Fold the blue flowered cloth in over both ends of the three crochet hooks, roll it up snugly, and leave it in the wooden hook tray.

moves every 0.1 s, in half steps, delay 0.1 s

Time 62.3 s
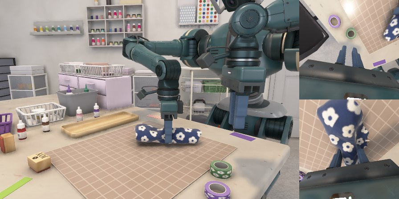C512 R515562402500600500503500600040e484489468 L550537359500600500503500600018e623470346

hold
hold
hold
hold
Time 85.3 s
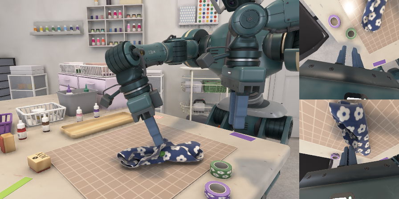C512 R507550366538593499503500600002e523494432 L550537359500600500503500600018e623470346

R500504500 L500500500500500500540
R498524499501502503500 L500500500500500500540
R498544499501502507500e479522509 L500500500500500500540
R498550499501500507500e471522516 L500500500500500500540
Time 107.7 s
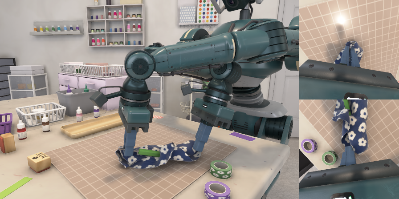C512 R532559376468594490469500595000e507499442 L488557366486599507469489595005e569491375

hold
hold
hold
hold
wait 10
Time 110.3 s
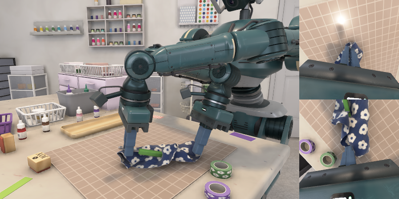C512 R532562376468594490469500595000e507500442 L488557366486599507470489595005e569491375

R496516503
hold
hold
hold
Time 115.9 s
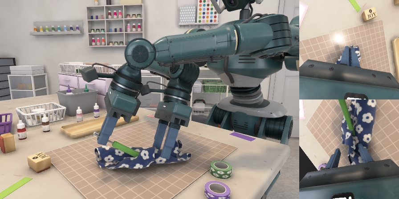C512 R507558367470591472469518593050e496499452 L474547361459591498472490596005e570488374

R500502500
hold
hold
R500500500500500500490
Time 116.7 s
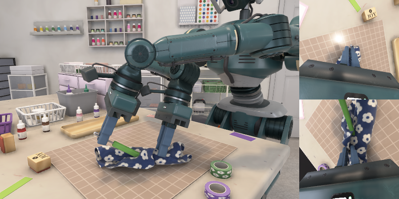C512 R507558367470591473469517594008e496499452 L474547361459591498472490596005e570488374

hold
hold
hold
R500500500500500500490
hold
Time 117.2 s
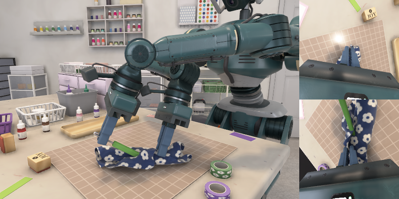C512 R507558367470591473469517594002e496499452 L474547361459591498472490596005e570488374

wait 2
R504500502 L494496499498500504500
R507500504 L490490497497500505500
R510500503 L488488496499500506500
R511500501 L486488497498500508500
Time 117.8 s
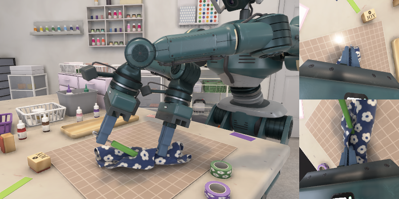C512 R508558368469591473469517594002e496499452 L473546360458591497473490596005e570487374

R512500502498500499500 L484490496498500508500
R514498503 L484490496498500508500
L485492499500498509500
R512500499 L489496499
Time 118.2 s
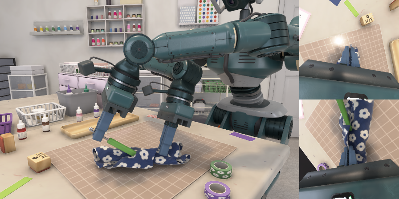C512 R508558369469591473470518594002e496499452 L471544360456590497474491596005e569487375

hold
hold
hold
hold
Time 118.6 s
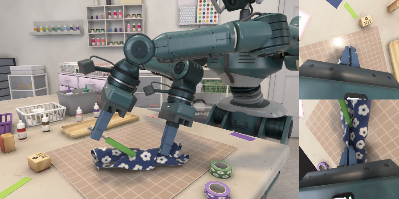C512 R509558369469591473470518594002e496499452 L470544359454589496473490596005e570487374

hold
L496500500499500502500
hold
hold
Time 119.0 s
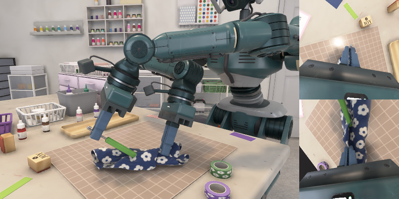C512 R509558369469591473470518594002e496499452 L470543359454588496473490596005e569487375

hold
hold
hold
hold
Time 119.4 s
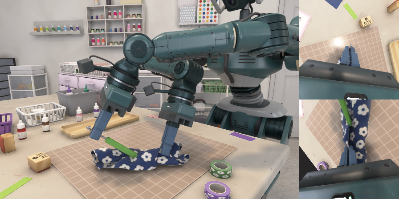C512 R509558369469591473470518594002e496499452 L470543359454588496473490596005e569487375

hold
hold
hold
hold
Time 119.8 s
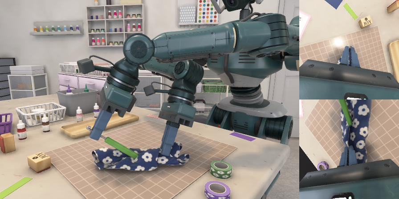C512 R510558369469591472470518594002e496499452 L470544359453588496473490596005e569487375

hold
hold
hold
hold
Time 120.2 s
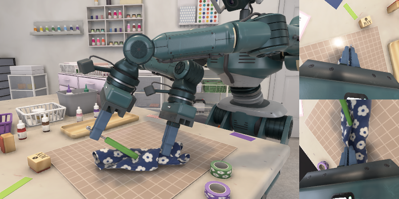C512 R510558369470591472470518594002e496499452 L470544359453588496473490596005e569487375

L500500500
hold
hold
hold
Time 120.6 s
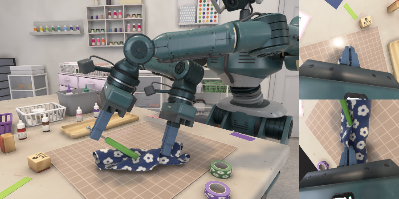C512 R510558368470591472469518593002e496499452 L470544359453588496473490596005e569487374

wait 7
R502500501 L498500499
R506500501 L498498499
R508500502e503510499 L497498501
R506500501e502510501 L496496498
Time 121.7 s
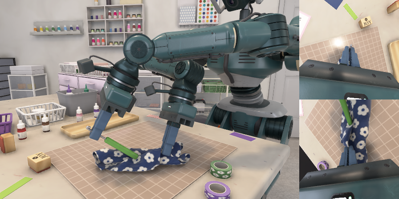C512 R510558369470591472470518594002e496499452 L470543359453588496473490596005e569487375

R505500503
R505500503 L498498499
R504500502
hold
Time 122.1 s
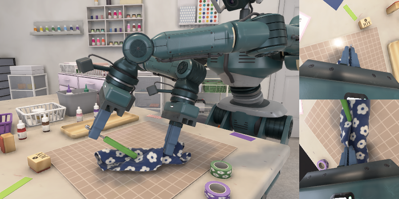C512 R512558369470591472469518593002e496500452 L469543359453588496473490596005e569487375

hold
hold
L506482489502500496500
L513468475502500492500
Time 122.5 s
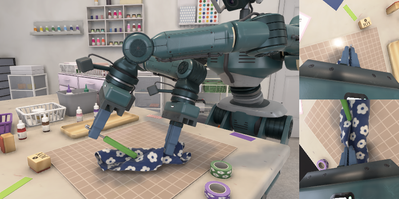C512 R512558369470591472469518593002e497500452 L469543359453588496473490596005e569487375

L530474462503500490500
L545488454504500488500
L556494446504500488500
L558496447504500488500
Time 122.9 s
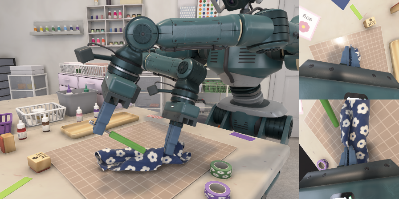C512 R512558369470591472469518593002e497500452 L475538351459591498472490596005e570485374

L556498446504500488500
R499498502 L556498446504500488500
R497484510502500496500 L556498446504500488500
R495470518503500495500 L554498450504500488500
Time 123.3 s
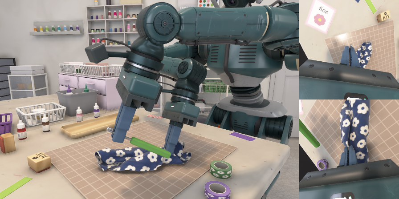C512 R512558369470591472469518593002e496500452 L488537340467594501472490595005e576483367

R496464520502500492500 L545498458503500490500
R495466522503502490500 L535498469501500494500
R495468527506504489500 L519500481500500496500
R494470528506506489500 L506500494
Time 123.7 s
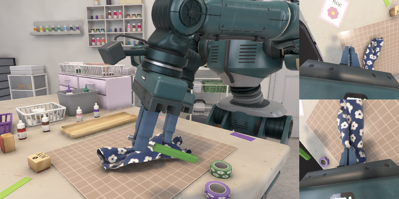C512 R511551374475593474471518594002e493497456 L498536330473596503471489595005e579483364

R496472532506508489500
R498474533506510489500
R499478536507512488500
R498480538507512488500
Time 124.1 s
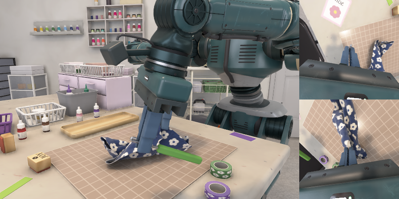C512 R510545380481596479478516596002e489494460 L499536329475597503471490595005e579483364

R498480538507512488500
R499482531506512489500
R499490518506508494500
hold
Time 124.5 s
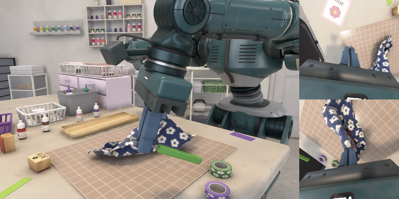C512 R510541388488598485488514598002e486493465 L499536329474597503471490595005e579483364

R500500500500500500500
hold
hold
hold
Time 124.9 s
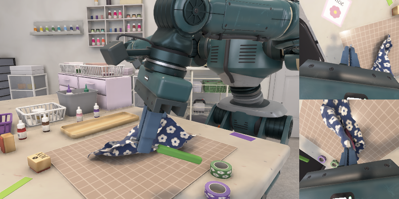C512 R510540389489598486489513599002e486493465 L499536329474597503471490595005e579483364

hold
hold
R503510477497496496500
R508520452495494493500
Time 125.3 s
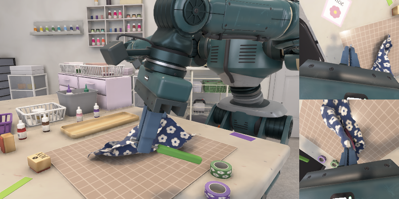C512 R510540389489598486489513599002e486493465 L499536329474597503471490595005e579483364

R509526441493492492500
R510528444493492492500
R510530448494494494500
R509532455496496495500
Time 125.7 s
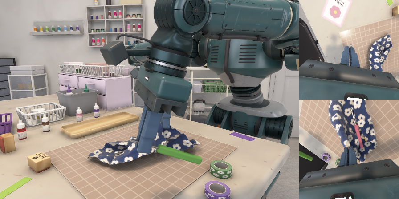C512 R511545378496598482485517597002e490497459 L499536329475597503471490595005e579483364

R507536461495496497500
R506536464496498498500
R507538470
R507540474
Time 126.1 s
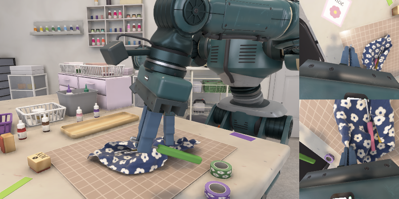C512 R513553369499598479483520596002e495501453 L499536329475597503471490595005e579483364

R506538476
R505532478500500500512
R502518488
hold
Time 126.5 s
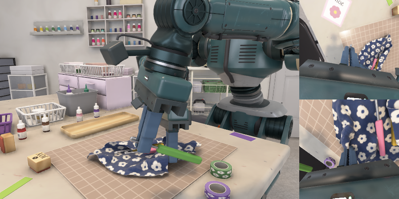C512 R514561363499598479483520596008e501504448 L499536329475597503471490595005e579483364

R500500500
hold
hold
hold
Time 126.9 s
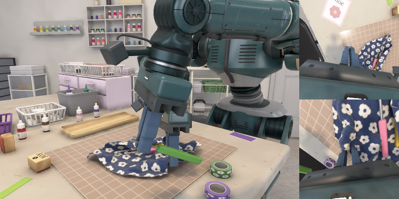C512 R514562363499598479483520596014e501504448 L499536329474597503471490595005e579483364

hold
hold
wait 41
R500500500500500500510
R500492500
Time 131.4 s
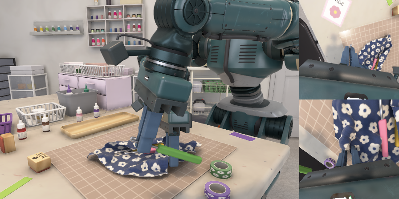C512 R514562363499598479483520596014e501504448 L499536329474597503471490595005e579483364

R500482500
R500464500
R499448502500500500540
R495436518503500499540
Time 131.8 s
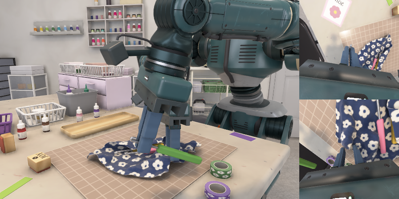C512 R514556363499598479483520596028e501502448 L499536329474597503471490595005e579483364

R493436537507502499540
R490450561513504500540
R487466579519506499539
R484474585519506499500
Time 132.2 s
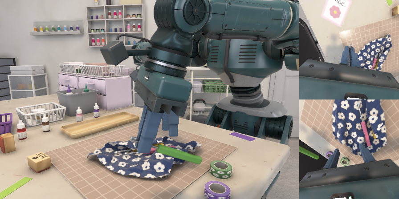C512 R513544373499599486485514598064e496496452 L499536329474597503471490595005e579483364

R486478581519506499500
R490482565514506499500
R491488545512504499500
R496494525
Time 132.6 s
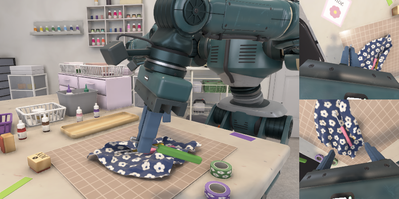C512 R510539389499600497489503599090e488493461 L499536329474597503471490595005e579483364

R500498509503500499500
R500500500
hold
hold
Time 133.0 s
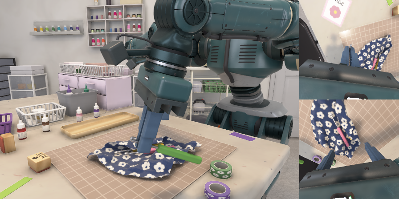C512 R510539391500600499490501599090e488492462 L499536329474597503471490595005e579483364

hold
R483518507488496498460
R467536511473490495460
R457544516467488494460
R457544516467488494462
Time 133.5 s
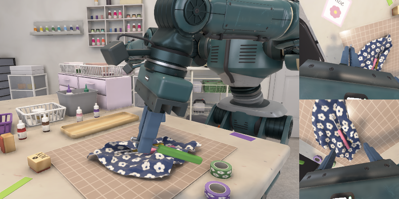C512 R506543392502599490486510598078e484496469 L499536329474597503471490595005e579483364

R463540514471490496500
R468532512475492496500
R482518508486496497500
R494504503496498500500
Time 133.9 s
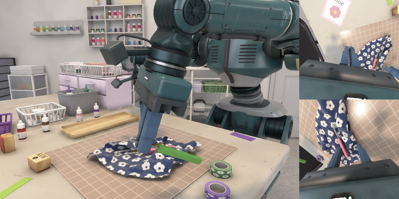C512 R498551395507595468479533592042e479504486 L499536329474597503471490595005e579483364

R500500500
hold
R501502498502500501500
R503510486510494503500
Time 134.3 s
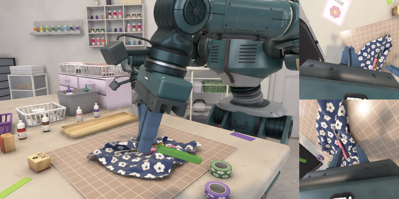C512 R497552395508594466478535591040e479504488 L499536329474597503471490595005e579483364

R506518476518488505497
R505524473520486504500
R503524477518486505500
R503522486512490504500
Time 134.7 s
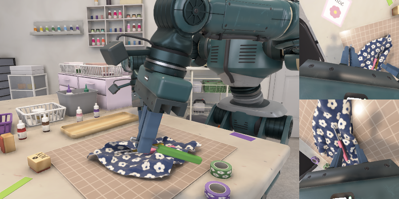C512 R498556391507597477471524593037e482504478 L499536329475597503471490595005e579483364

R502522492505496503500
R501524498
R500522500500500500493
R498512499
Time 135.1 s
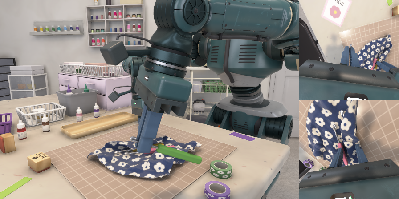C512 R498561389506598483466518592037e484505472 L499536329474597503471490595005e579483364

R500504500500500500488
R500498500
R500498500500500500493
hold
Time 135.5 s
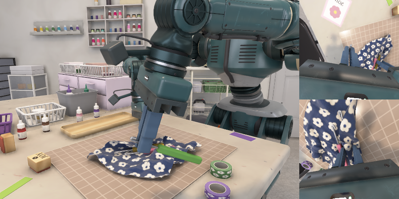C512 R498562389506598483466518592022e484505472 L499536329474597503471490595005e579483364

R500498500
hold
hold
hold
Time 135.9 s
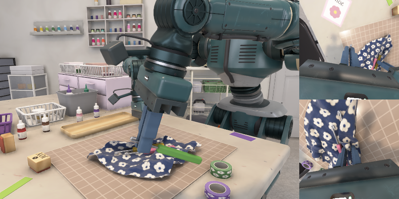C512 R498562389506598483466518592015e484505472 L499536329474597503471490595005e579483364

hold
hold
hold
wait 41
R500500500500500500493
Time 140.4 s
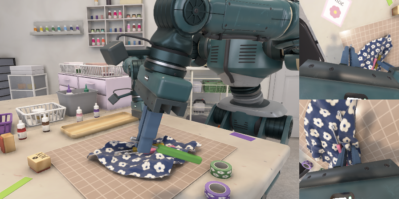C512 R498562389506598483466518592015e484505472 L499536329474597503471490595005e579483364

R500498500
R501498498500500500493
R501498498
R500498500500500500495
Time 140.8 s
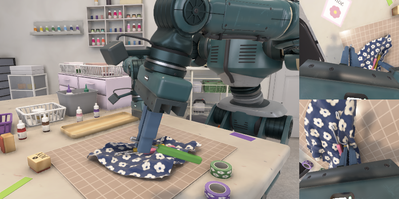C512 R498562389506598483466518592004e484505472 L499536329474597503471490595005e579483364

hold
hold
hold
R499498502
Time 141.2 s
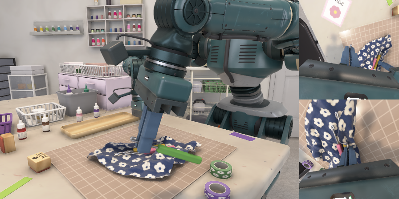C512 R498561389506598483466518592003e484505472 L499536329474597503471490595005e579483364

R495484513
R490470527
R489466533
R488470530
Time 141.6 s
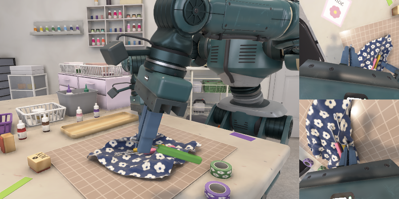C512 R497557393506598483466518592003e482504475 L499536329474597503471490595005e579483364

R493482517
hold
R500500500
hold
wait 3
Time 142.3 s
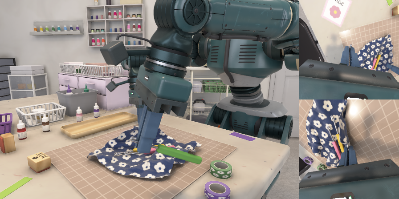C512 R496554396506598483466518592003e481502479 L499536329474597503471490595005e579483364

Re496478498
Re495460497
Re496450495
R502500501e497454496
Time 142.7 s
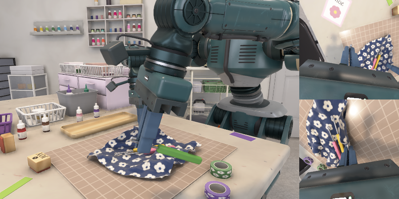C512 R496554396506598483466518592003e480497479 L499536329474597503471490595005e579483364

Re499452493
Re501458494 Le500502500
hold
hold
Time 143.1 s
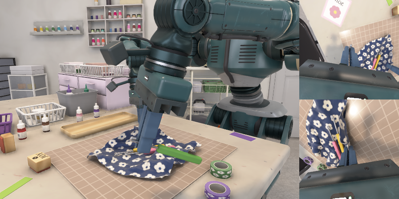C512 R496554396506598483466518592003e480487478 L499536330474597503471490595005e579483364

hold
R498510524495514502500
R499518547488528501500
R504520556487532500500
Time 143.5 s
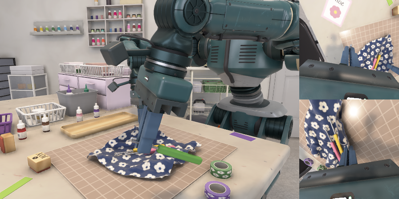C512 R496555399504598480473520594003e479487480 L499537329474597503471490595005e579483364

R506522556487530500500
R512520554488528498500
R518516551489526494500
R521514550492524493500
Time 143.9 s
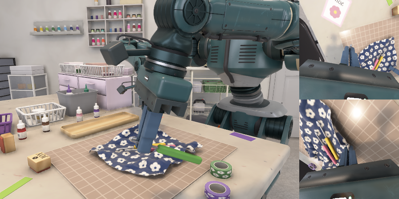C512 R498560411499595470495530595003e476489496 L499536329474597503471490595005e579484364

R522514548494518494500e500502543
R522510548497512496500e501500541
R522506548499508497500
R520504547
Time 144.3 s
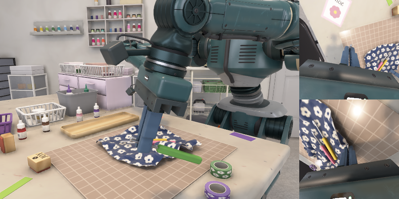C512 R503562422499594466507534594003e475490507 L499536329474597503471490595005e579483364

R520504547
R520504547
R517502541
R510502524
